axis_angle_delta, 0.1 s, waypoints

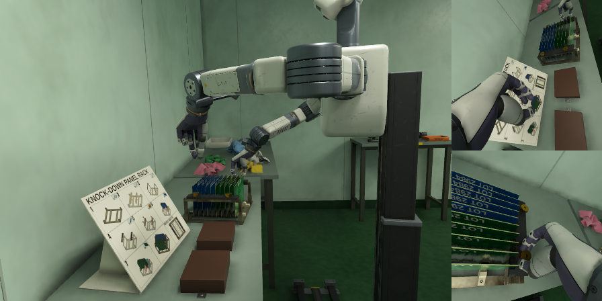R 512 -310 952, -1 14 -99, 94 -33 -5, 16, tips 16 31 124, 24 59 124, 10 65 125, -10 43 56, -22 42 51. L 480 300 1175, 0 0 -100, -65 76 0, 11, tips 15 -34 124, 24 -60 126, 7 -60 126, -10 -40 66, -22 -39 59. Base. Camera 140 1183 1336, 28 -95 -16, -96 -27 -5

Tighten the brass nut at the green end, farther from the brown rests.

right position: -0.1 0.2 0.0; rotation: 0.01 -0.09 1.00 2.8; gripper: 0.1; thumb: 0.7 3.5 -1.7; index: -0.2 -1.2 -0.5; middle: -0.5 -2.3 -1.1; ring: 0.0 0.0 0.0; little: 0.0 0.0 0.0
left position: 0.0 -0.1 0.1; gripper: 1.2; thumb: 0.0 0.1 0.0; index: 0.0 -0.1 0.0; middle: 0.0 0.0 0.0; ring: 0.0 0.0 0.0; little: 0.1 -0.1 0.0
base: 0.0 0.0 0.0
